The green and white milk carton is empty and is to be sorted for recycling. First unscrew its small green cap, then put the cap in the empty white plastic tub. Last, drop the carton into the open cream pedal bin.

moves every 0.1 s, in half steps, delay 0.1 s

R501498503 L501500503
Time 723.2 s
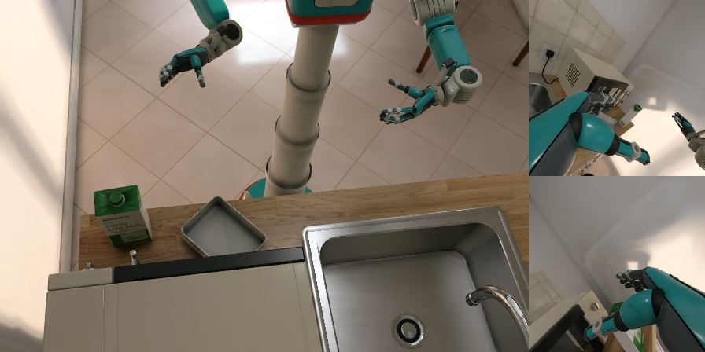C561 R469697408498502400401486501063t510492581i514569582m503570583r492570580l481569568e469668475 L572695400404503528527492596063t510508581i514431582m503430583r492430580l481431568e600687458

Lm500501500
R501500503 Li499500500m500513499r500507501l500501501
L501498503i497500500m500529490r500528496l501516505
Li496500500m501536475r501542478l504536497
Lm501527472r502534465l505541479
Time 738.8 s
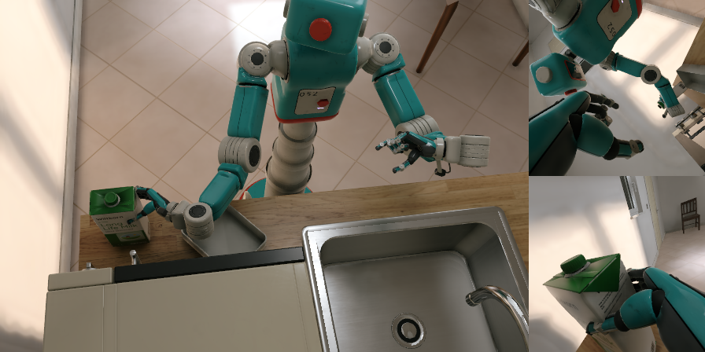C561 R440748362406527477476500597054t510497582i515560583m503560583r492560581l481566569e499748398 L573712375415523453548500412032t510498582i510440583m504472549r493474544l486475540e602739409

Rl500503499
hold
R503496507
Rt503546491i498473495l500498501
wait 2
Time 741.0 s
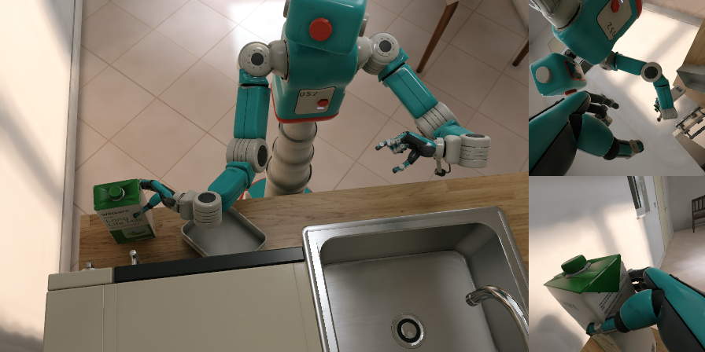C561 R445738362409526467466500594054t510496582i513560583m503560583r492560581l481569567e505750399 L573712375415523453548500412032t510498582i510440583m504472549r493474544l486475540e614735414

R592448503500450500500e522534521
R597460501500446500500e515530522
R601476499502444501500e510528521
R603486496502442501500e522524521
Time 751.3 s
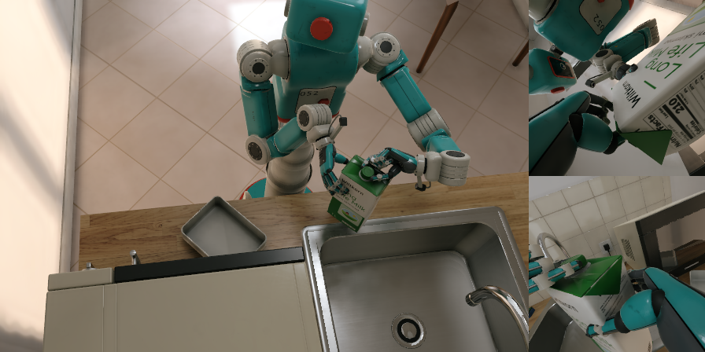C561 R559733374582526448447499415054t509495582i513559583m503559583r492559581l481569567e515770418 L565720370414520453549504413010t509481581i510451582m504471543r494473538l486474534e609739412

L497500508500486500500
L497498508500482500500
L497498508500480500500
L497498508500480500500
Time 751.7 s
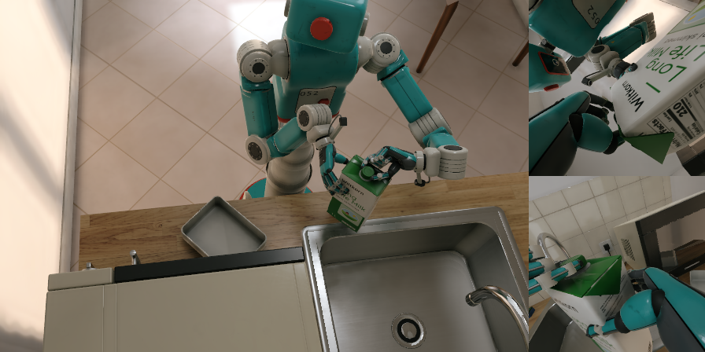C561 R559733374582526448447499415054t509495582i513559583m503559583r492559581l481569567e515770418 L565720371419520445557504418010t509481581i510451582m504471541r493473538l486473534e611741414

R497500501 L498500506500480500500
L497500505500480500500
L497498505500480500500
L496498507500480500500
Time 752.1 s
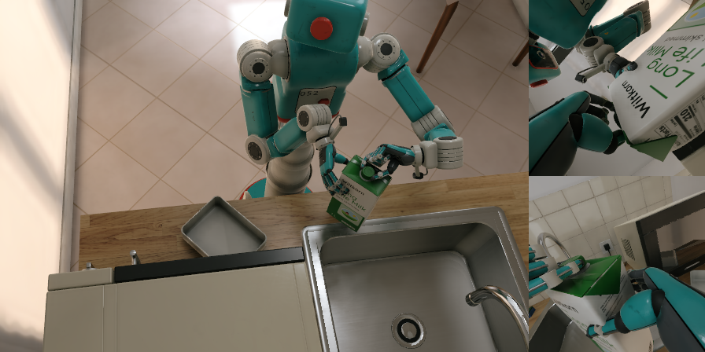C561 R559733374582526449447500415054t509495582i513559583m503559583r492559581l481569567e515770418 L565720371428520434568504427010t509482581i510452581m504471541r493473538l486473534e614744417

L496498507499482502500t507465477i509540473r500499499l500499499
L497498505499488502500
Lt508464476i509539474
hold
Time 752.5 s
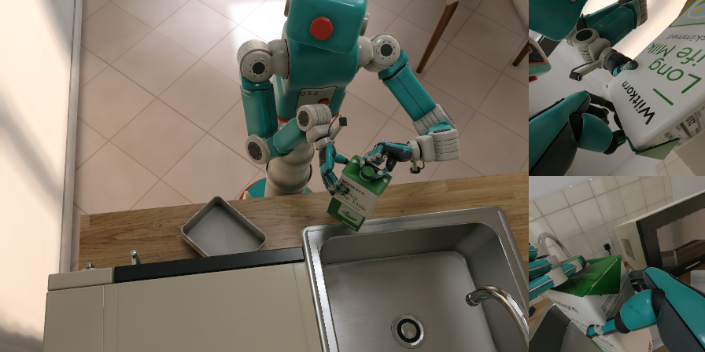C561 R559733374582526449447500415054t509495582i513558583m503559583r492559581l481569567e515770418 L565720371434519427575504434011t509482581i510452581m504471541r493472537l486472534e616745420

hold
L497498505500490500500
Rt506546493i500475496m499487498 L497498505500482500500e516498513
L497498505500478500500
L499498504500478500500
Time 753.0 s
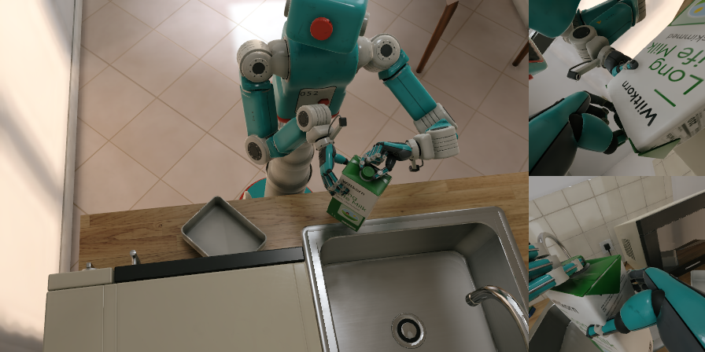C561 R559733373582526449447500415054t509495582i514559583m503559584r492559581l481569567e515770418 L565720371439519424578504438011t509482582i510453581m504471541r493472537l486472533e618745421

L497498505500478500500
L495498504500480500500
L497498505500480500500
L497498505500480500500
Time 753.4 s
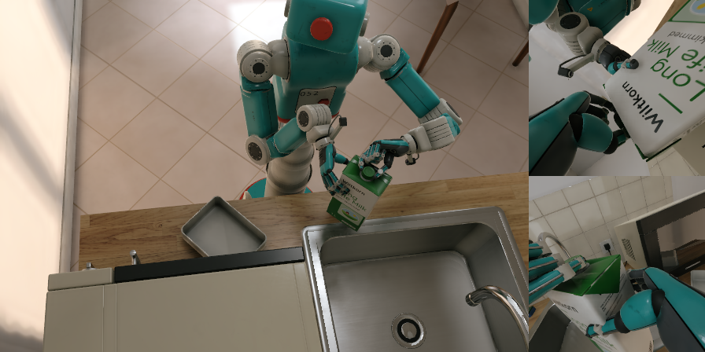C561 R559733374582526449447500415054t509495582i514559583m502559584r492559581l481569567e515770418 L565720371450520416586504450011t509482582i510452581m504471541r493472537l486472533e620745424

L497498505502478501500
L496498507500480500500
L497498505500488500500
hold
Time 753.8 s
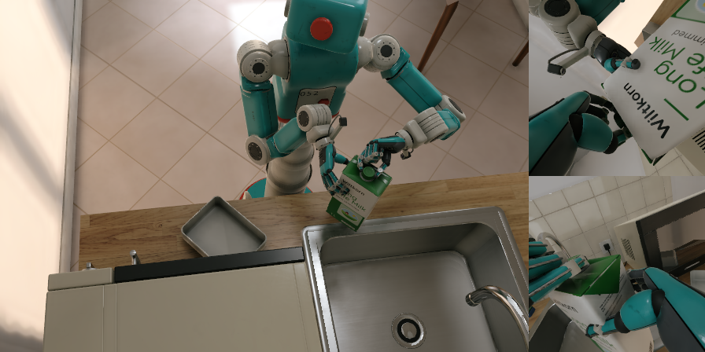C561 R559733374582526449447500415054t509495582i514559583m502559584r492559581l481569567e515770418 L565720371463520409593505463010t509482582i510452581m504471541r493472537l486472533e622744426

hold
hold
L495498504499488502500
L494498506499476502500
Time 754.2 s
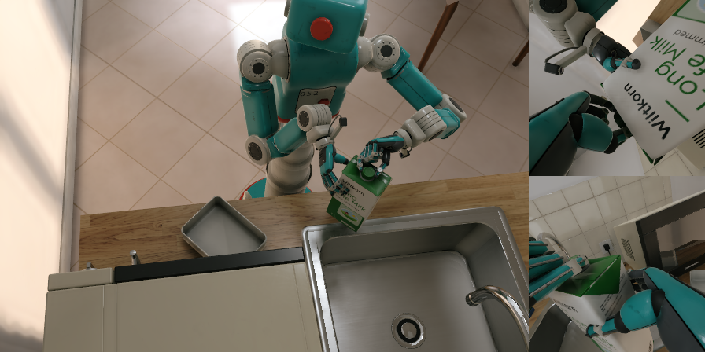C561 R559733373582526449447500415054t509495582i514559583m502559584r492559581l481569567e515770418 L565720371465520408594505465010t509482581i510452581m504471541r493472537l486472533e622743426

L493498507499472502500
L493498507500472500500
R499498502500502500500 L494498506500472500500
R499498502500506500500 L495498504499476502500
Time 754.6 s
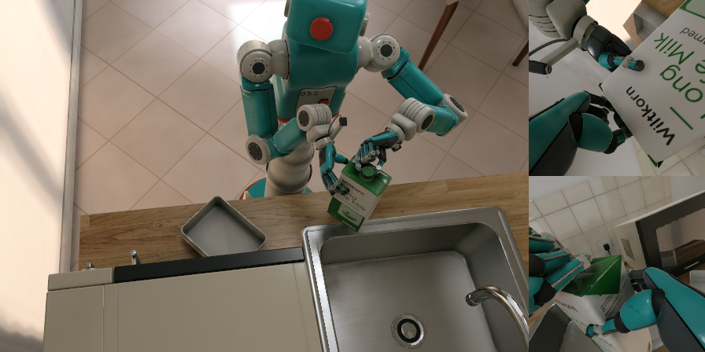C561 R559733374582526448447500415054t509495582i514559583m502559584r492559581l481569567e515770418 L565720371484519403599505484010t509481581i510451581m504471541r493472537l486472533e623743426

R501500506501514498500e508494495 L497498505499484502500
R503500507501522498500e509490489
R501498506501518498500
Li510542472
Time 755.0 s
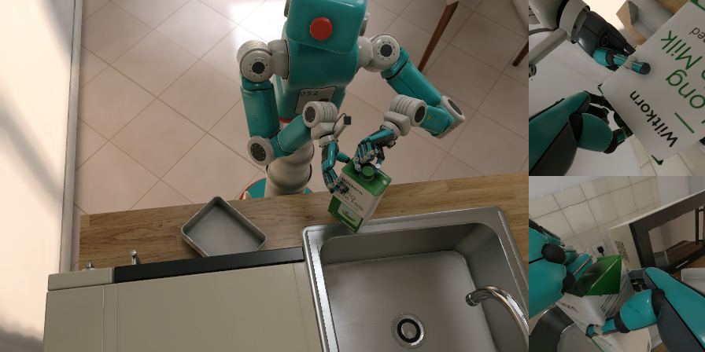C561 R559733374576526440438500422054t509495582i515559583m502559584r492559581l481569567e516769417 L565720372493518402600506494010t509480581i510451581m504471541r493472537l486472533e622744425

Rt507546493i498475495m501486498
R499500502500500500500
hold
hold
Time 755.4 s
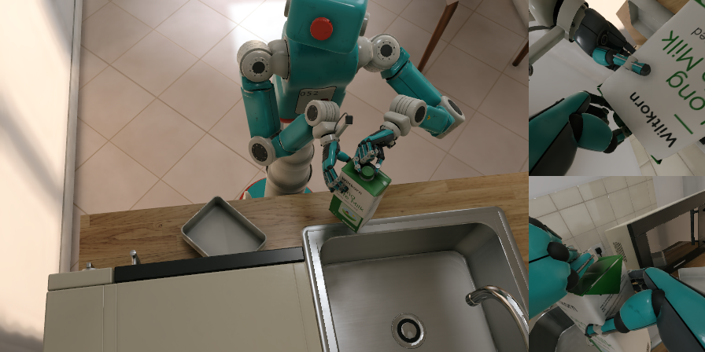C561 R559733374575526439437499422054t511495582i513558583m503559584r492559581l481569567e517769416 L565720372493518402600506494009t508480581i510450581m504471541r493472537l486472533e621744425

L497498505510498499500t507472484i507537482m500499500
L495496504523494498500t507477488i506533487
L494496501535490497500t507481491i505530490
L494494501543486497500t507483493i504527492
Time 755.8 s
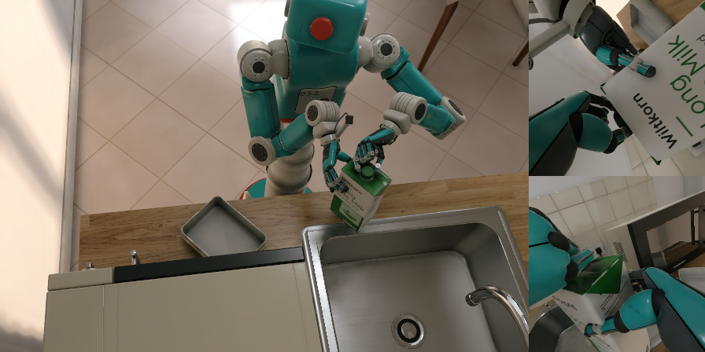C561 R559733374575526439437499422054t511495582i513558583m503558584r492558581l481569567e517769416 L565720372496528404600506497010t508481581i510450582m504470541r493472537l486472533e621742423

L496494502548484496500t506483494i504523493
Rt504546493m500487498r500495500 L496494502550484497500i503520494
L496494502551482502500t503482494i502519494
L494494501551476507500t502483495
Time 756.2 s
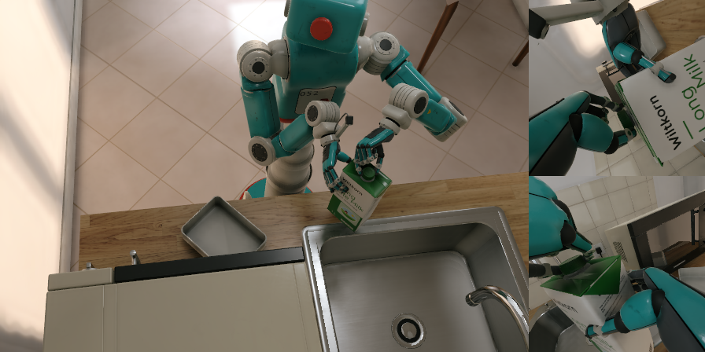C561 R559734374575526439437499422054t510494582i513558583m502558584r491558581l481569567e517769417 L565719371506559419599503510012t511484582i510453583m504470541r493472537l486472533e617733416

L494494501548468510500t503484495i503518494
L497496501546464513500t503485495
L497496501544460517500i502517495
L497496501545458520500t503485496
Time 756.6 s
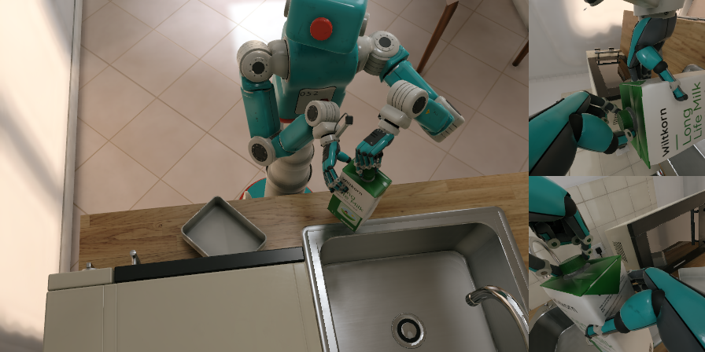C561 R559734374575526439437500422054t510494582i512558583m502558584r491558581l481569567e517769416 L565719371515583446594505533013t510484582i509453583m504470541r493472537l486472533e611726411

L497496501543454518500t503486496
L498496499539450521500
L498498499532442524500e492480495
L499498502525432524500e501476503
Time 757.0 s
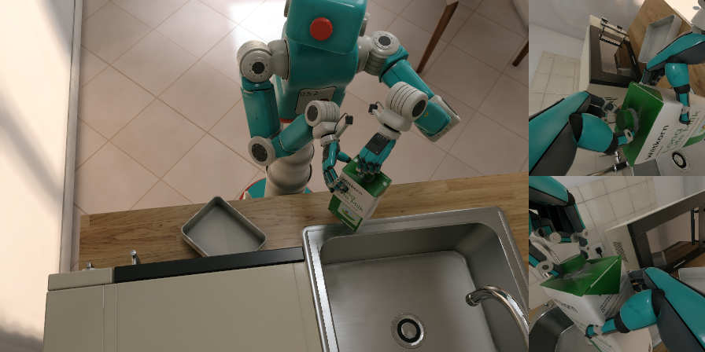C561 R559734374575526439437500422054t510494582i512558583m502558584r491558581l481569567e517769417 L564719371514596477577504564013t510484582i509453583m504470541r493472537l486472533e606722408

L501498503519424522500e503466507
Re502500494 L501498503513418520500e503464507
L501498503508414517500e497458508
Rt504546494i501476496 L498498503506412513500e492448509
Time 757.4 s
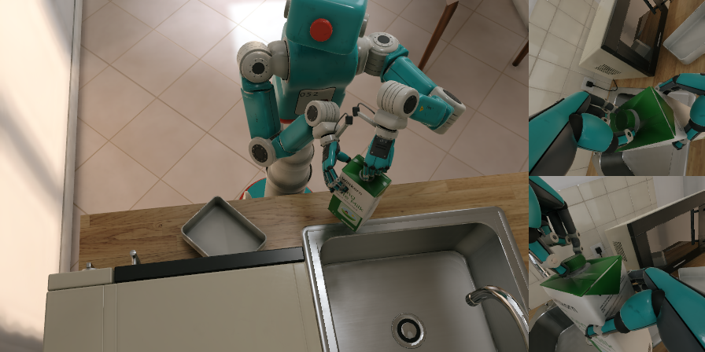C561 R559733374575526439437500422054t510494582i512558583m502558584r491558581l481569567e517770416 L564719371506600494531503595012t510484582i509453583m504470541r493472537l486472533e607716410

L497500505503410509500e481438511
L497498505501412506500e469434511
L498498503502426501500t502487496e465444510
L498500503500446500500e468460508
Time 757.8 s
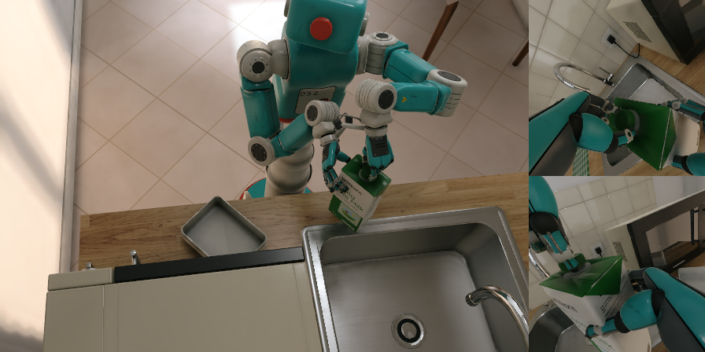C561 R559734374575526439437500422054t509494582i514558583m502558584r491558581l481569567e516769416 L564719371502600498470502595013t511484582i509453583m504470541r493472537l486472533e603703412

L499500504500470500500
L499498504500488500500
hold
L499500504t501487496
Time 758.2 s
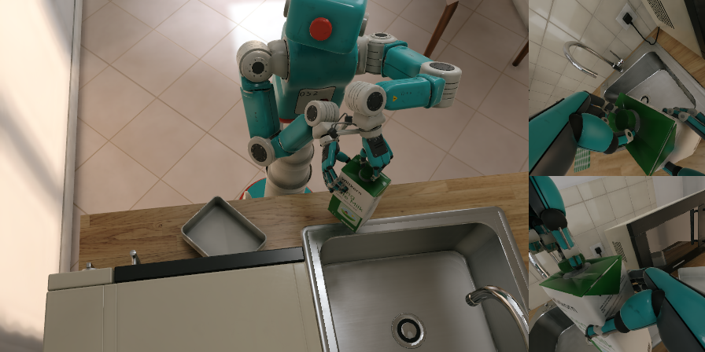C561 R559734374575526439437500422054t509494582i514558583m503558584r491558581l481569567e517769416 L564719371502600498452503588013t510484582i509453583m504470541r493472537l486472533e600698413

hold
Lt500493498i501509498
Lt501500500i500501500
Lt500502500i500498500
Lt500504500i500496500
Lt500510500i501492499m500501502r500500501l500500501
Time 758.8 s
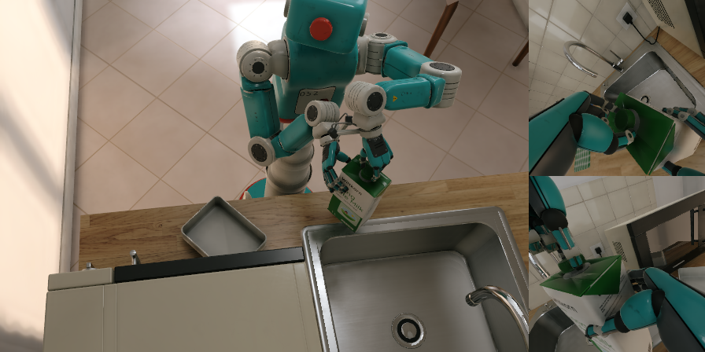C561 R559734374575526439437500422054t510494582i514558583m503558584r491558581l481569567e517769416 L564719371502600498452502588015t510485582i509450583m504470541r493472537l486472533e599698413

Li501492499m500501504r500502502l501502502
Lt500506500i501495499m500501505r500501504l500501503
Li500499500m500501505r500501502l500501504
L498498503501510498500i500502500m500500504r500500502e502496504
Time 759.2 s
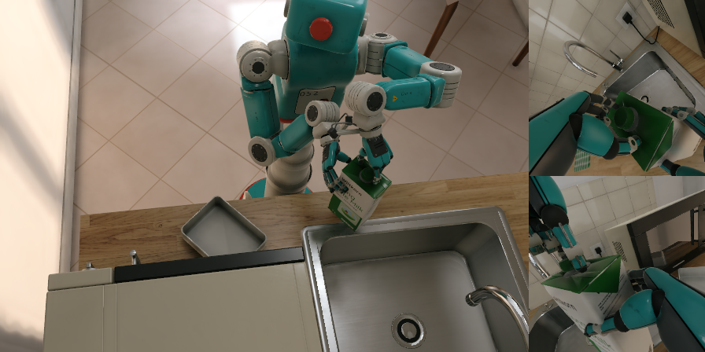C561 R559734374575526439437500422054t511495582i514558583m502559584r491558581l481569567e517769416 L564719371502600499452502588027t510494582i510442582m504471546r493473540l486474536e599698413

L498498503501528496500r500500502l500501503e512492510
L501498503498550492500r500500502
L501500503499572487500r500500502
L501500503498586484500
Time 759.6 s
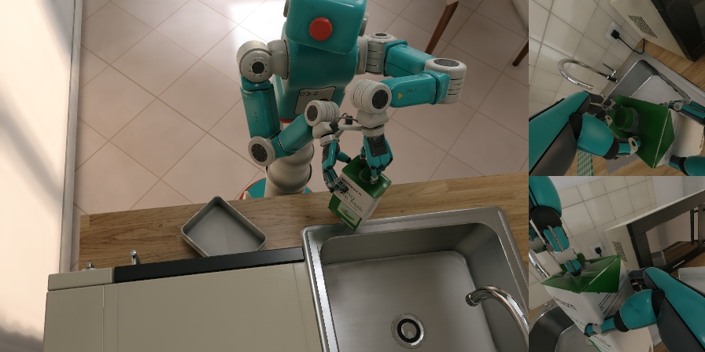C561 R559733374575526439437500422054t511495582i514558583m502559584r491558581l481569567e517769416 L564719371506600497477504597027t510494582i510444582m504471549r493473542l485475539e602697415

Rt501546493i499475495 L501500503498592484500r500500501
L501498503498592484500r500500501
R498498503 L499498504498592484500
L499498504494592487500
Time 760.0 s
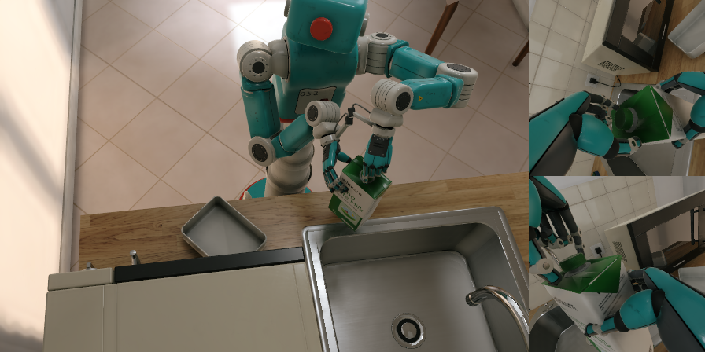C561 R559734374575526439437500422054t511495582i513559583m502559584r491558581l481569567e517769416 L565719371513599490542504591027t510494582i510444582m504471549r493473543l485475539e610702416

L499500504490594489500
L499500504485592490500
L501500506481592492500
L501500506479592496500
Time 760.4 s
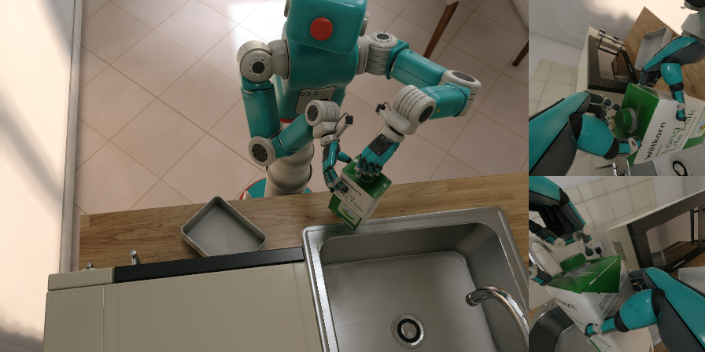C561 R559733374575526439437500422054t511495582i513559583m502559584r491558581l481569567e517769416 L565719371509596474589504545027t510494582i510444582m504471549r493473543l485475539e614709416

Rt500546493r501495500 L501500506479592496500e495522490
L502500504479592496500
L501500503478592497500
L501500503481582497500
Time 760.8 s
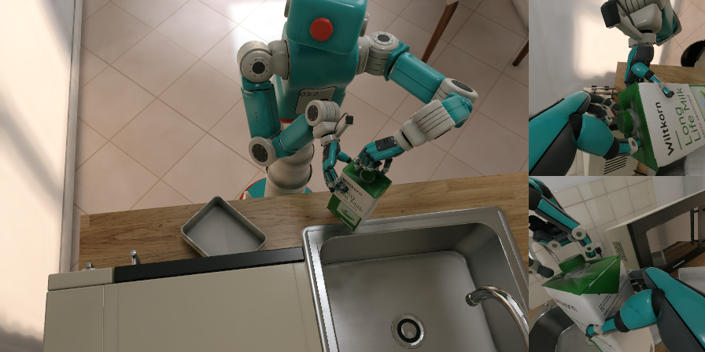C561 R559733374575526439437500422054t509495582i513558583m502559584r491559581l481569567e517769416 L565719371488591461598504480027t510494582i510444582m504471549r493473543l485475539e614714414

L499500504485564497500e475496486
L498500503489540498500t500494500i500506500
L498500503494518498500
Li500506500
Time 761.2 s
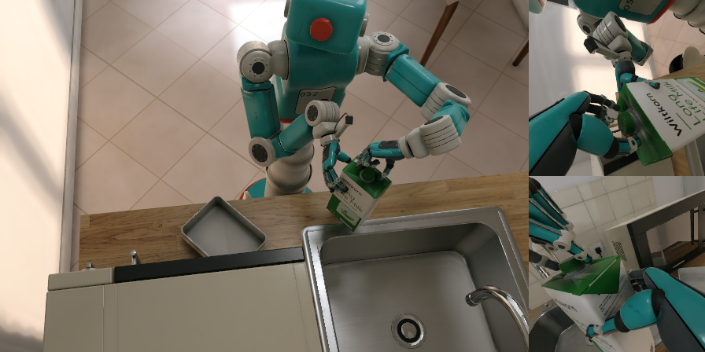C561 R559733374575526439437500422054t509495582i513558583m502559584r492559581l481569567e517769416 L565719371473587460582499443023t510492582i510447582m504471549r493473543l485475539e609714411

L498500503500500500500t500496500i500505500
Lt500496500
Li500504500
Lt500496500i500504500
Lt500497500i500503500
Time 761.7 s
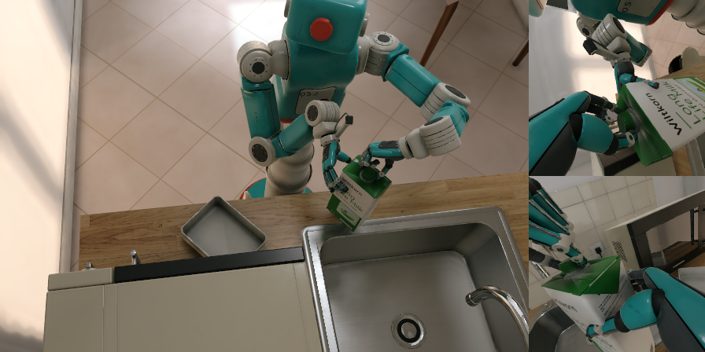C561 R559733374575526439437500422054t509495582i513558583m502559584r492559581l481569567e517769416 L565719371473587460582499443015t510487582i510452583m504471549r493473543l485475539e609714411

Lt500492498i501508498m500500499r500500499l501499499
Lt501486496i502513496m500500498r500500498l501500498
L498498503503490499500i502513496
L498498503506472502500t501486496i502514496m500500498r500500498l500500498
L495498504511450502500t501486497m500500498r500500498
L495498504516428501500m500500498l501500498
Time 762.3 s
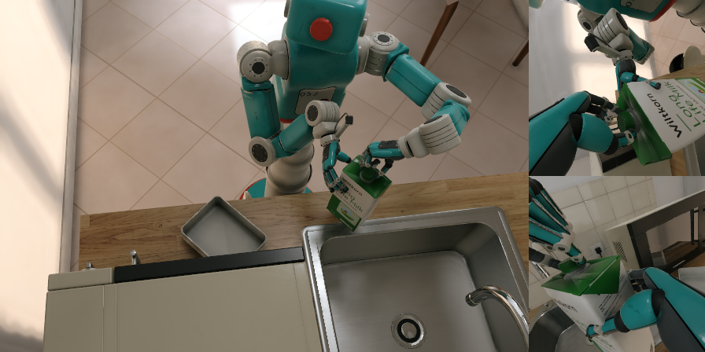C561 R559733374575526439437500422054t509495582i513558583m502559584r492559581l481569567e517769416 L565719371476588459587500450013t510485582i511454582m504471547r493473541l486474537e610714412

L493498503521414501500t501491498i500510498m500500498r500500498l501500498
L494498501521408501500t501495499i499506499m500500498
L494496501519408503500t502494499r500499499l500499499e507472514
L493496500519408503500
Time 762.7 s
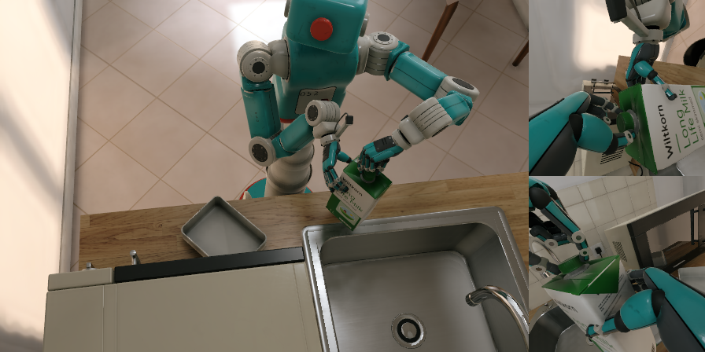C561 R559733374575526439437500422054t509495582i513558583m502559584r492559581l481569567e517769416 L565719371498593464600504506013t509485582i510453583m504471544r494473539l486474535e615712416

L496498499520408506500t502494499
L496498499516408508500
L497498501511408512500e482466502
L497496501507408514500
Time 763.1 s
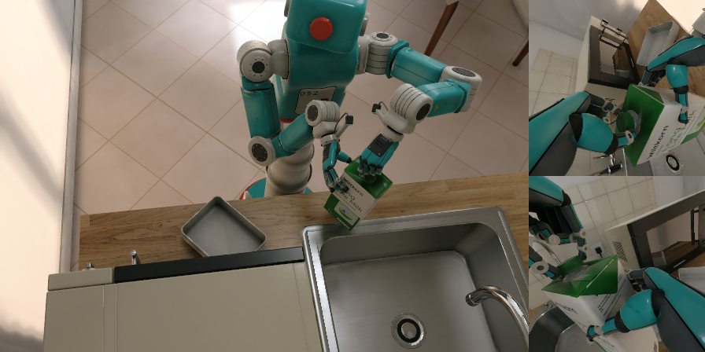C561 R559733374575526439437500422054t508495582i513558583m502559584r492559581l481569567e517769416 L565719371513597481575503566013t510486582i510453583m504471543r494473539l486473535e613705417

L499496502503406517500
Rt505545493m500487497r499495500 L499498502502406516500m500500501l500500501
L499498502502406516500t500494499
Rt508545491m500487497r499495500 L499498502502408516500
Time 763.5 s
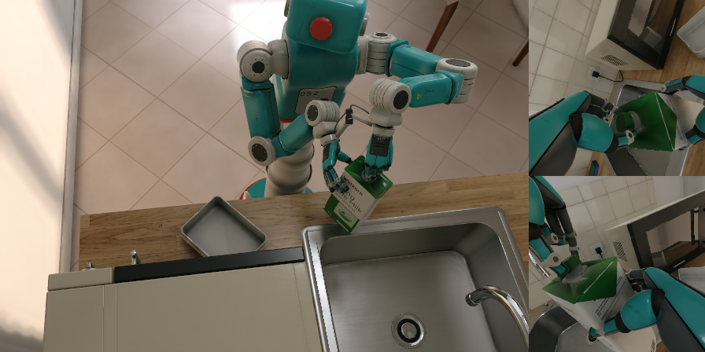C561 R559733374575526439437500422051t505497582i513557583m503558584r492559581l481569567e517769416 L565718371511599493517505598013t511485582i509453583m504471544r494473539l486473535e608699417

L499498502500418514500i501508498
L501498503501436510500t499494499i502510498m500500499e466486494
L499496504500458507500t499492498i502512497r500500499l500500499
Rt509545491 L499494504501480503500t499490498i502513497m500500498
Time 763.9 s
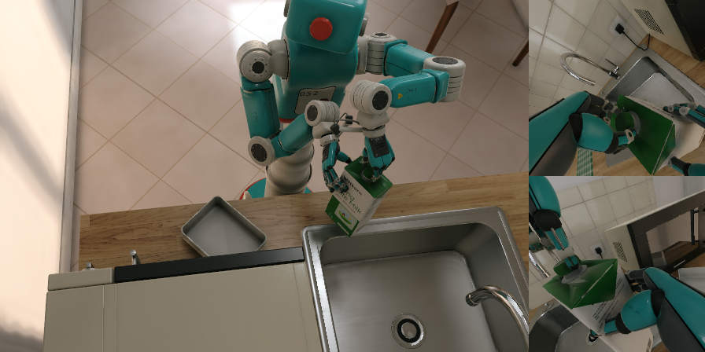C561 R559733374575526439437500422051t505497582i513557583m502558583r491558581l481569567e517769416 L565718371504600499460503592012t511484582i510453583m504471544r494472539l486473536e601696415

L499494504t499492498i501511497
Lt500490498i502512497r500499499l500499499
Rt510544491r500495500 Lt500489497i501513496m500499499
Lt501487496i502515495
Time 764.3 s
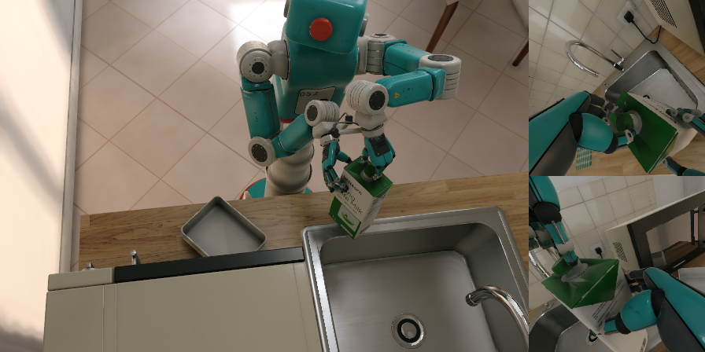C561 R559733374575526439437500422050t506498582i513557583m502558583r491558581l481569567e517769416 L565717371502600499452502588012t510484582i510454583m504471542r494472538l486473535e599694415

hold
Rt509541493i499479496m500488498 Lt501486496i502516495
R498504506503500499500t509535497i499482498m500490499r501497500l500501500 L497506508502500501500t501485495i502517494
R497510512503498499500t508530498i499485498m499492499 L497512515502498501500i502518494
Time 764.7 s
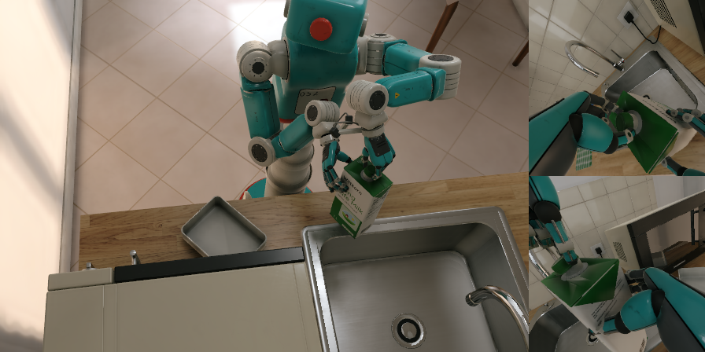C561 R559733374575526439437500422050t508497582i513557583m502558583r490557581l481569567e517769416 L565717371502600499452502588012t510484582i511454583m504470542r494472537l486472534e599694415

R494518520503498499500t508526500i500486499m499493499r500498500 L496520521504498501500e506500502
R492524526504496501500t508524500i500487499m500494499 L495526526504496501500e506494506
R494528527506496499500t507522501i500488499 L495530526504496501500e505498503
R495528526506496499500t506521501i499489499m500495499r501499500 L495530526504496501500t502488497i499515495
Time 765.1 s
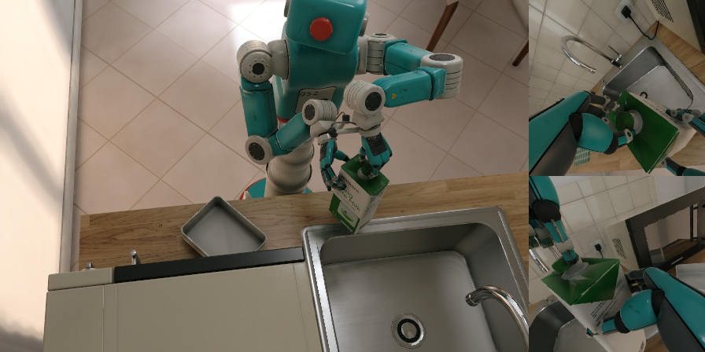C561 R558737378576528441439501421051t509496582i514557583m502557583r491556581l481570566e514771419 L564721374502600501450500587011t510483581i513454583m504470542r494472537l486472534e600694416

R497526519504498501500t505520501i499490499 L497530519504496501500t502486496i499517494
R497526515504498501500m500496499 L497528515i500518493
R498524511t505520502i500491500m500496500 L498524511t502485496
R497520508t505519502l500501500 L499520509502500501500
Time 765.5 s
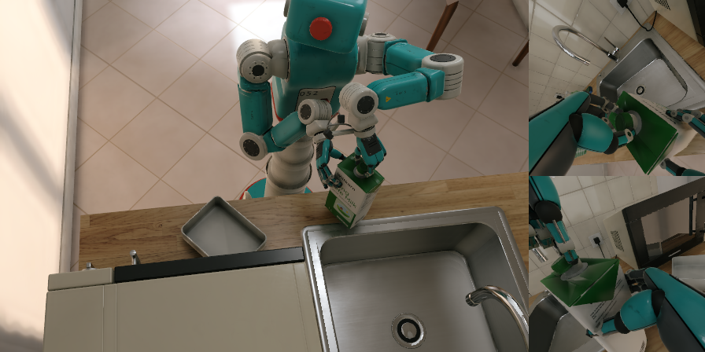C561 R558743382577530444441503420052t509495582i513557583m502557583r491556581l481570566e511775424 L564727378501600504448497585012t511484582i511454583m504470542r494472537l486472534e601695416

R498516503 L498518506
R499514502 L499514504
R499510502l501498501 L501510503
R501506503 L501508503
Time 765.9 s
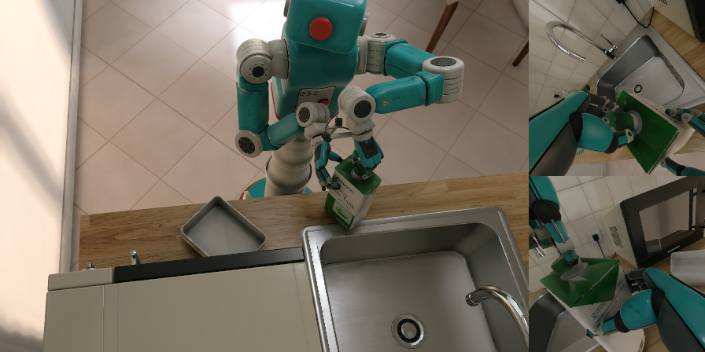C561 R557747382578530444441504419052t508495582i514557583m502557583r491556581l481571566e508776427 L563731378501600505448496585012t511484582i512454582m504470542r494472537l486472534e602697415

R501502503
hold
Rl500501499 L498500503t502483495i500516495
hold
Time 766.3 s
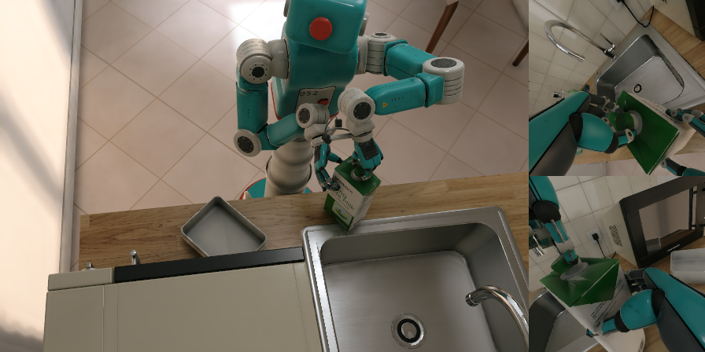C561 R558748382578530444441504420052t509496582i514557583m502557583r491556581l482569567e507776427 L564732378501600505448497585012t511484582i512455582m504470542r494472537l486472534e602697415

hold
Rt503509502i499496500m500498500r500500499
Rt500501500i500501500m500500501r499500500l500499501
Rt500498500i500502500m500502500r500503500l500501499
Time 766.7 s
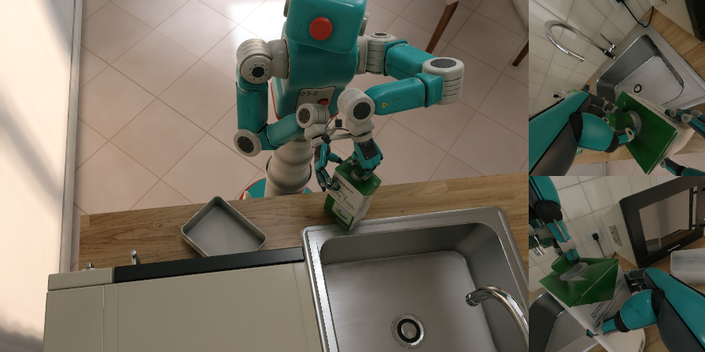C561 R558748382578530444441504419052t509495582i514557583m502557583r491556581l482570566e507776427 L563732378501600505448497585011t512483582i509454582m504470542r494472537l486472534e602697415

Rt500497499i500504500m500504500r500505501l500504498 Lt500485495i503518494
Rt502492496i500511498m500515497r500515499l500508494 Lt499491497i502512496r500500499
Rt503485491i500518494m500519494r500520495l498511490 Lt498496499i501507498
Rt502484489i500516494r500515494l499507494 Lt498495499r499500500
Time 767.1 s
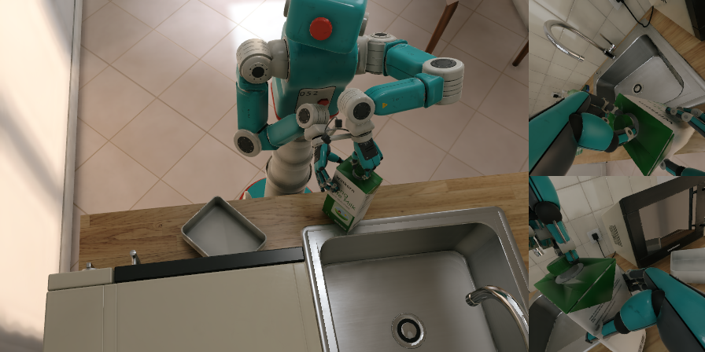C561 R558748382578530444441504420062t508491580i514562583m502563584r491563582l481574564e507776427 L563732378501600505448496585010t512483582i510455582m504470542r494472537l486472534e602697415

Rt499493495m501508496r501509495l500501499 Li501505499m500501501
Rt500503502l501497503 Lt500491498i501506499r500500501
Rt500506504
hold
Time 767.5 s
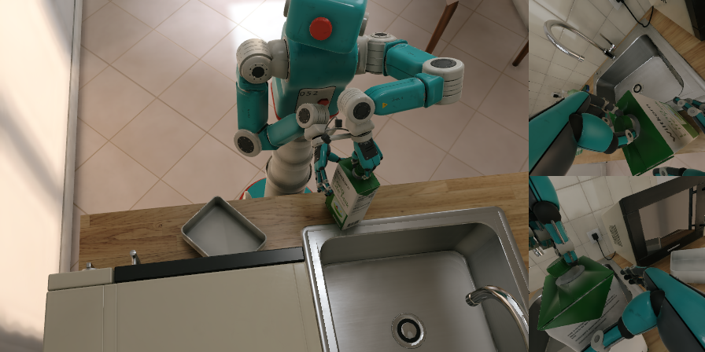C561 R558748382578530444441504420063t509479573i514578577m503578578r492579576l481579560e507776427 L563732378501600505448496585011t510484582i510455582m504471542r493472537l485472534e602697415

Li501508498l500501501
R501498503498502499500 Lt500495499i501506499
R503498502497508501500 Lt500495499i501506499
R504498501497510501500 Lt499501502i499499502m500500507r500502506l501501505
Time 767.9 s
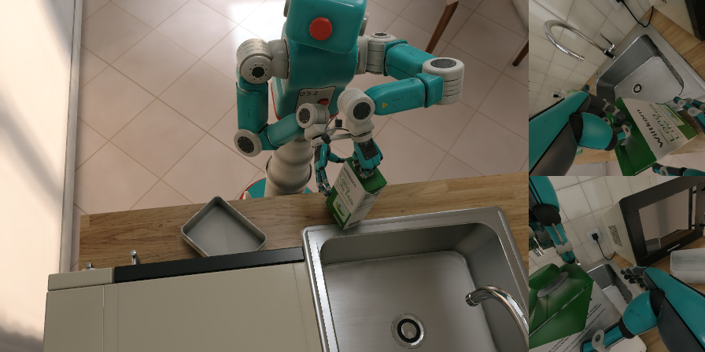C561 R558748382577529444440504420063t510483576i514578577m503579578r492579575l481577561e508776427 L563732378501600505448496585000t511476580i511463581m504471542r494472538l485473535e602697415

Li499499502
Lt499501502i499500502
Lt500497500i501504500l500500501
Rt500499500i500503498m500503498r500502498l500502498 Lt500498500i500503500
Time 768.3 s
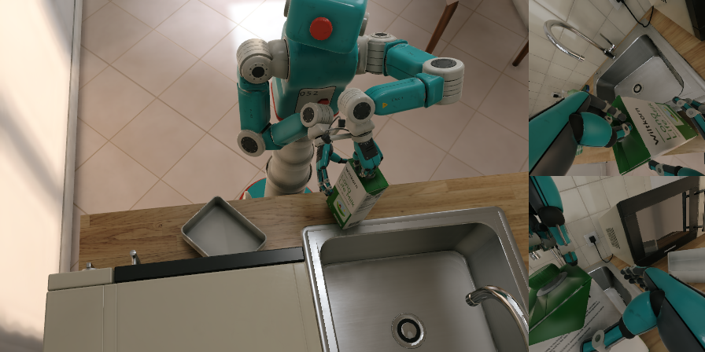C561 R558748382575529440437503423063t510483576i514578577m503579578r492579575l481577561e509776428 L563732378501600505448496585000t510477582i510463583m504471549r494474543l486474539e602697415

Rt500497498i500503497r500503498 L499490502t500515500i499488500
Ri500503498 L501480503t500521500i499477500
R497498505500502500500 L499476504500506500500t500519500
R495498508497506501500 L499478504500516500500
